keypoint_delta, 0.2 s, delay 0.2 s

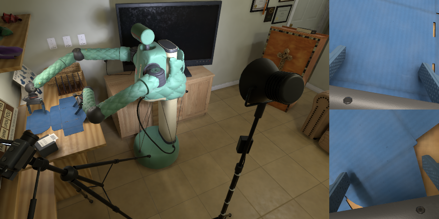R -1075 1099 1390, 7 94 -34, -100 7 -3, 109. L -775 1109 1443, -62 73 -30, -44 0 90, 110. Base. Camera 1247, 1 61 79, 100 -1 0

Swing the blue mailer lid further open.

R507510504500499500500499500 L498511498502504507506505499 B500500500
